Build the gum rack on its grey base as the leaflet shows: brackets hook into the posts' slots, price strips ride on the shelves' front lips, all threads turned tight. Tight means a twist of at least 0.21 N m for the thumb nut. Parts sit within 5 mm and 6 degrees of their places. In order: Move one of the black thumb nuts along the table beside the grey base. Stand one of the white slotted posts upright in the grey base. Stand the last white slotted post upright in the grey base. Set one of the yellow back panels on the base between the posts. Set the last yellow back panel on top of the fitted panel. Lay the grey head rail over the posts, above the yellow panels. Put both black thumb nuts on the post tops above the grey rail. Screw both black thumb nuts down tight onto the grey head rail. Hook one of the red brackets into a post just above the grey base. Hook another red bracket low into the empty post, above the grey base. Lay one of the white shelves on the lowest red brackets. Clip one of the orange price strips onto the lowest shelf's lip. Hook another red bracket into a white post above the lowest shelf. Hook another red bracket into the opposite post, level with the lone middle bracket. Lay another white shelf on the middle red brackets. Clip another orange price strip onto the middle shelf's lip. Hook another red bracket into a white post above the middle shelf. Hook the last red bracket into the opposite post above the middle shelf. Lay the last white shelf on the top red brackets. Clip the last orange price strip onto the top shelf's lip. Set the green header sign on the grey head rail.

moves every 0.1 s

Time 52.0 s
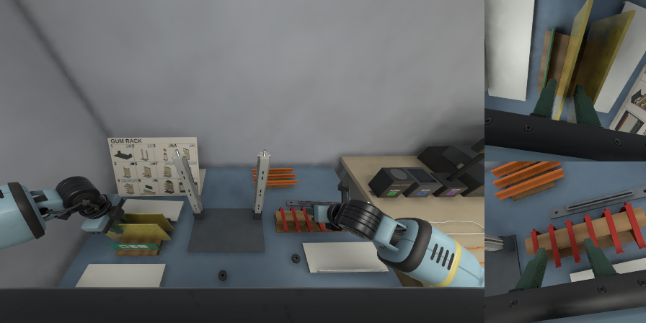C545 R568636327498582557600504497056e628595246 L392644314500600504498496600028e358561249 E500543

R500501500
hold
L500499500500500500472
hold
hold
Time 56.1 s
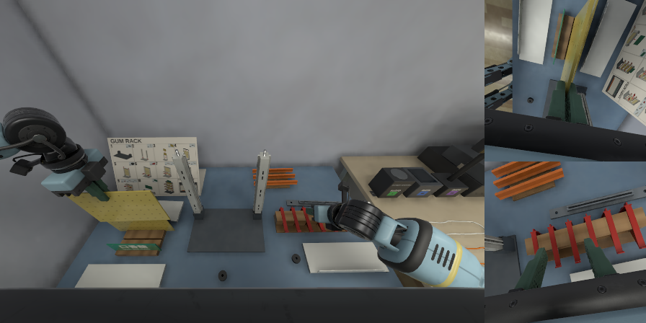C545 R568636326498582557600504497056e628595246 L405598314504600499498501600004e360531251 E500543

hold
hold
L511490503497502499500
L523480507494504498500e511491522
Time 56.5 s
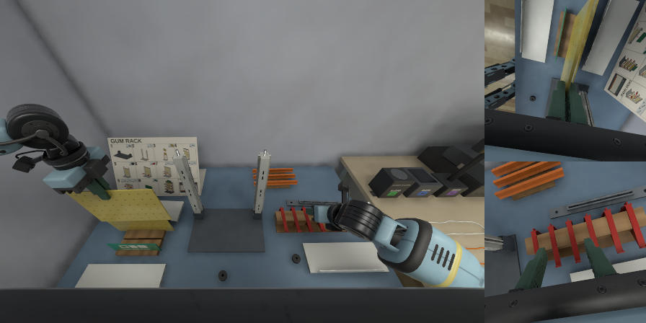C544 R568636326498582556600504497056e629595246 L408595315505600496500504600004e361530253 E500543

L532471510493505497500e515489528
L535468510492506496500e519484529
L537465509493506497500
L538465508494505497500
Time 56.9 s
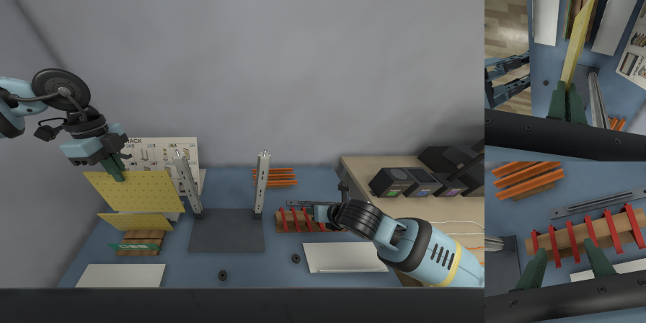C545 R568636327498582557600504497056e628595246 L423581319509598485509515599004e369523266 E500543

L538467507495504498500
L538467507496503498500
L540469507497502499500
L541471507e531478519
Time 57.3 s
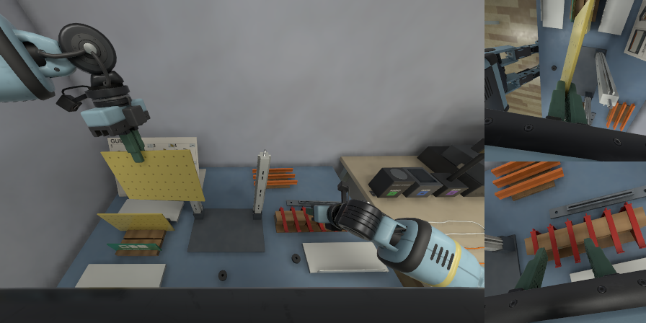C545 R568636327498583556600504497056e628595246 L440567322510597478513520597004e381516277 E500543

L542472507
L543473508502499501500
L543475510503498502500
L543476511505497502500
